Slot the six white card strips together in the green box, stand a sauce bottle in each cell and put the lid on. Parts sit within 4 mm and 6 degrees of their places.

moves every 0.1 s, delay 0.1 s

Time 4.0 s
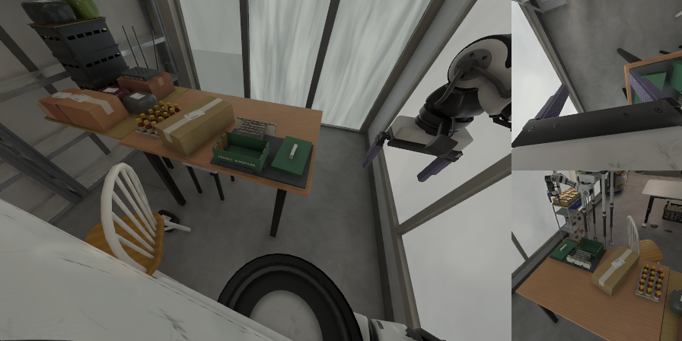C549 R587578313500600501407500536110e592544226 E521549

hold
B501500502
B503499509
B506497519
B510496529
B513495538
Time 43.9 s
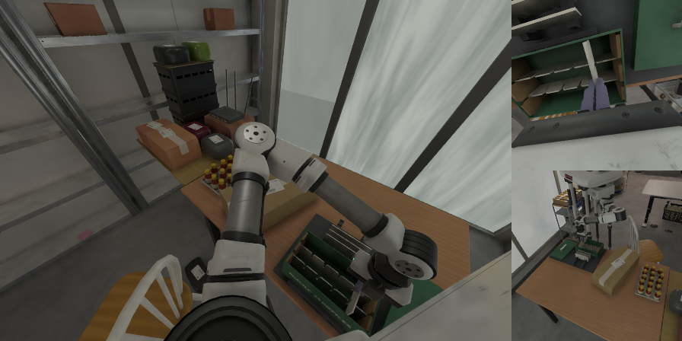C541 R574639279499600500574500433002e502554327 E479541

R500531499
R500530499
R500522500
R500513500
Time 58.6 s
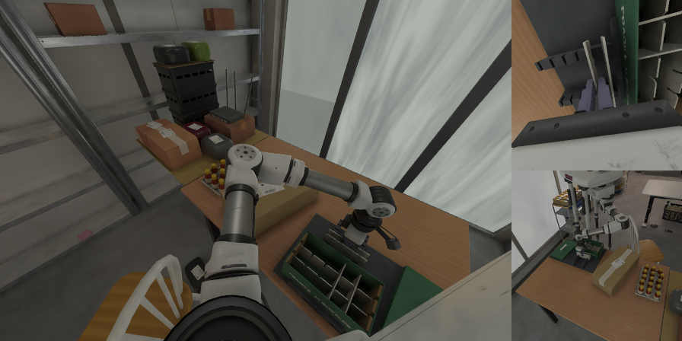C541 R582646315500600500433499426003e495570331 E479541

hold
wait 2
R500485500
R500469500
R500459500e497482497
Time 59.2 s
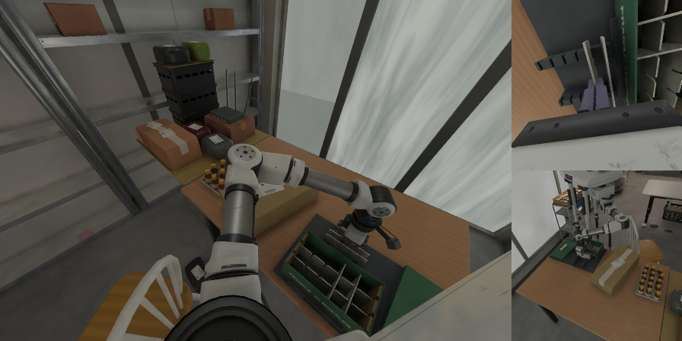C541 R582644315500600499433499426002e495569330 E479541

R499459500500498500500e496483497
R497468499500492500500
R495480496500485500500
R492490493500481501500
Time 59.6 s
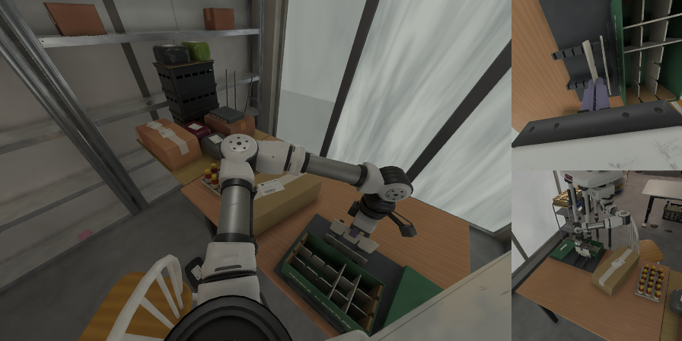C541 R582628315500600500436500423002e493562329 E479541

R489493492500480500500
R488495491500480500500
R487496490500480500500
R488498490500480500500
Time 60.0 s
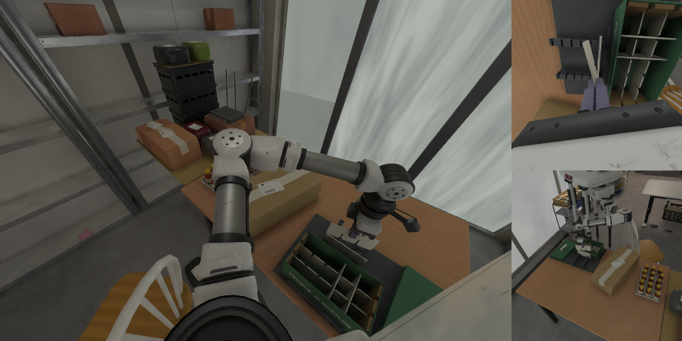C541 R578625312500600500460500408002e490558328 E479541

R487499490500480500500
R487499490499480500500
R487499490499480500500
R487499490500480500500
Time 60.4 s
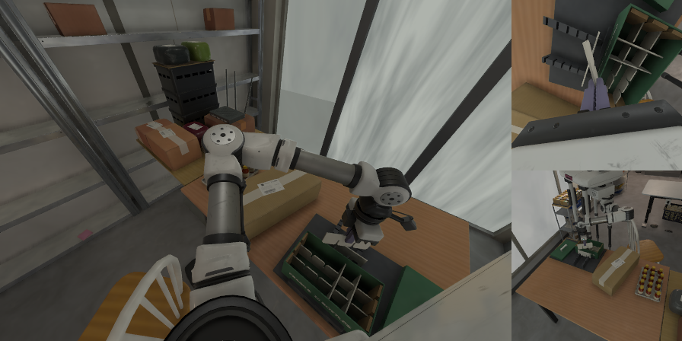C541 R573624308500600500488500401002e485555327 E479541

R487500490500480500500
R487500490500480500500
R488500490500480500500
R488501490500480501500
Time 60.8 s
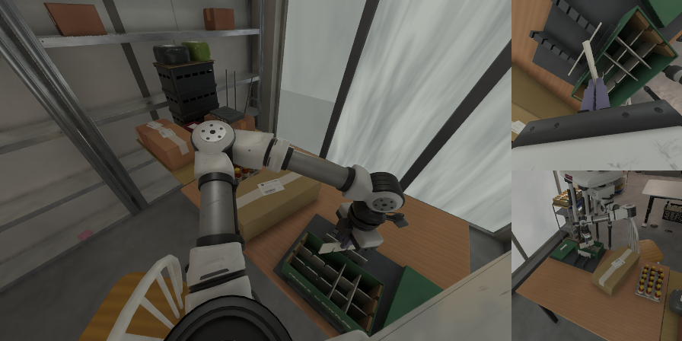C541 R567624303500600499517499401002e481551325 E479541

R487501490500481501500
R487502490500481500500e489508500
R487502490500480500500e488514502
R487504490499480500500e489509500
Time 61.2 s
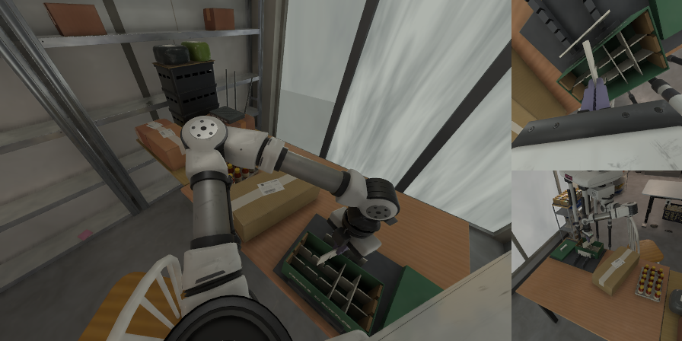C541 R562624299500600500543500410002e477550324 E479541

R488504491500480500500e490498497
R490507492500481500500
R492508494500483500500
R496506496500489500500
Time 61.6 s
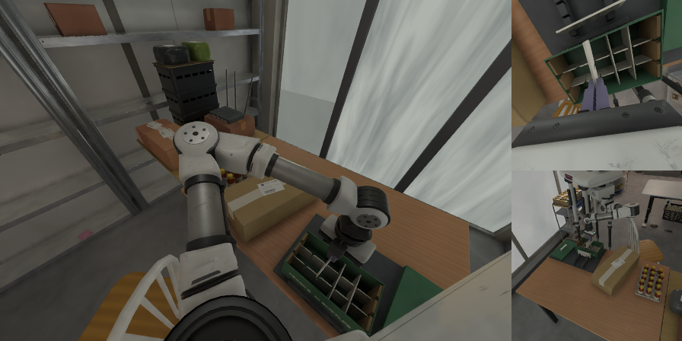C541 R557626296500600500567500426002e473552324 E479541

hold
hold
hold
hold
R500504500
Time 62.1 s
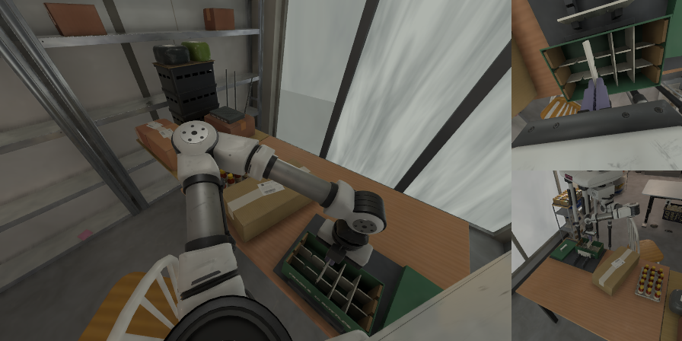C541 R556628295500600500574500433002e473551323 E479541

R500508501
R500511501
R500514500
R500521500
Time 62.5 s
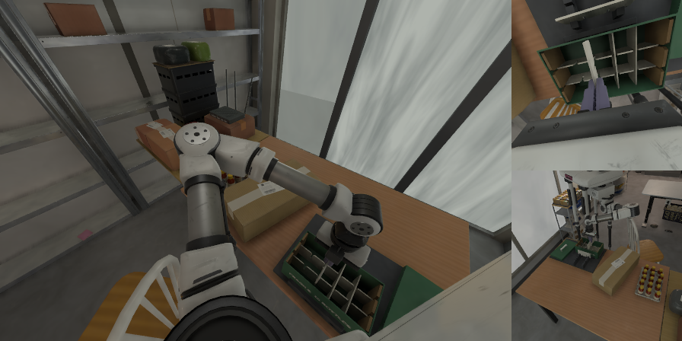C541 R556631295500600499574500433002e473552324 E479541

R500527500
R500531500
R500532499
R500531500
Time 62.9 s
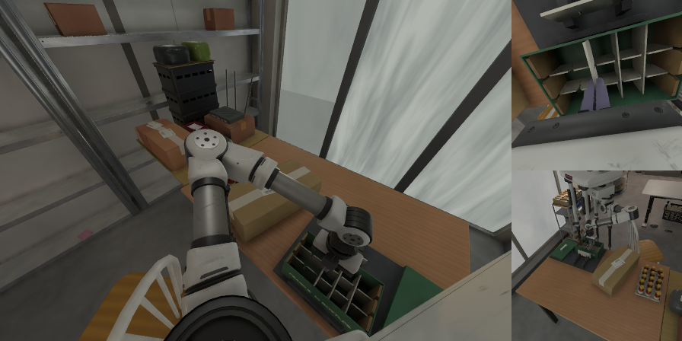C541 R556643295500600500574500433002e475557326 E479541

R500530500
R500522500
R500513500
hold
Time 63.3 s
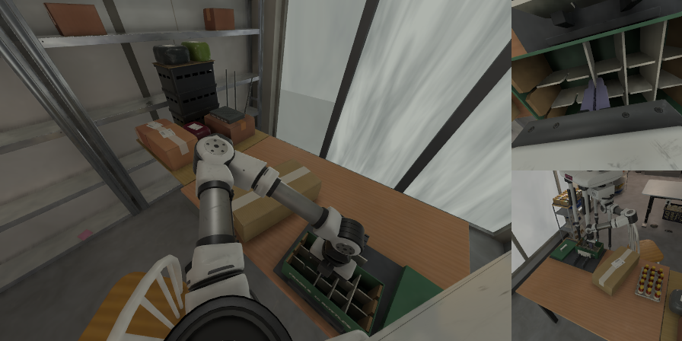C541 R556652295500600500574500433002e478563328 E479541

hold
hold
R500502500500500500512
hold
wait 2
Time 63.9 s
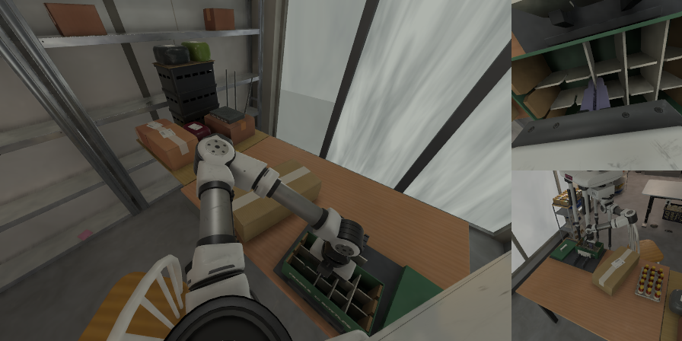C541 R556653295500600500574500433009e478564328 E479541

R500492500
R500480500
R499470501
R499465501
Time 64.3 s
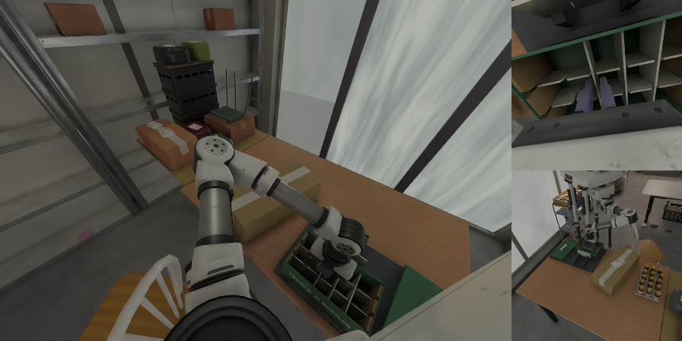C541 R556650295500600500574500433014e477562327 E479541

R500469501500504500500
R502478501499512500500
R504486503499518500500
R507489505500520500500
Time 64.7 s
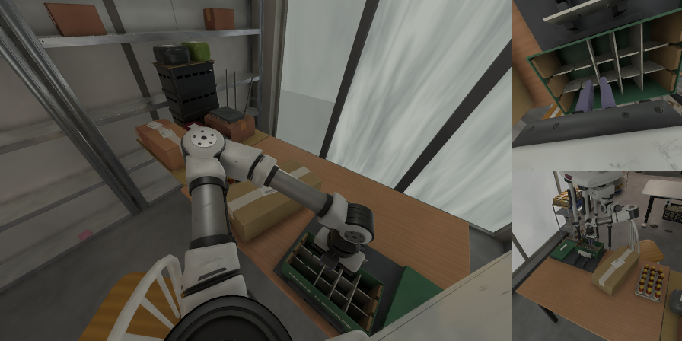C541 R556638295500600500569500428014e474555325 E479541

R509492506500520500500
R510494506500519500500
R510496507500519500500
R511496508500520500500
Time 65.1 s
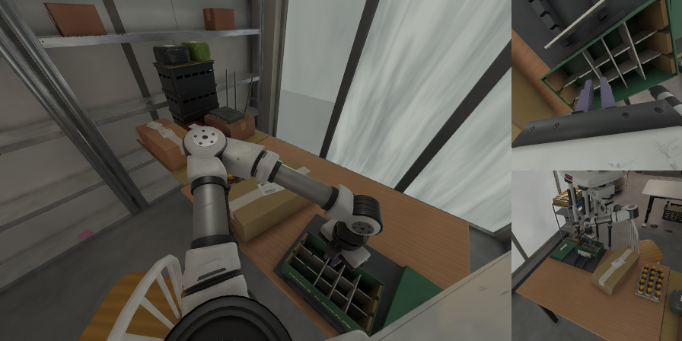C541 R560634297500600499546499411014e476555325 E479541

R511497508500520500500
R511498509500520500500
R511499509500520500500
R512500508500520500500
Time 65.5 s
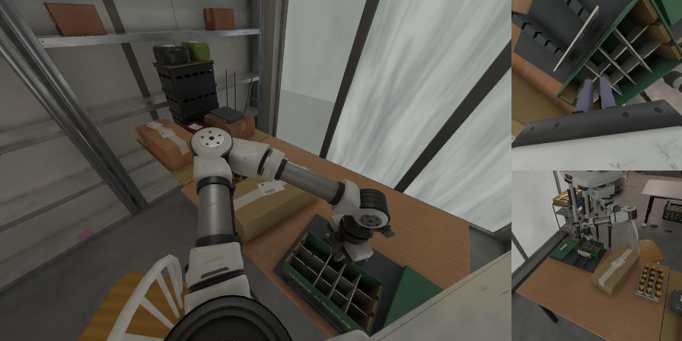C541 R564633301500600499519499402014e479557327 E479541

R512500508500520500500
R511500508500520500500
R511500508501520499500
R511501508501519499500
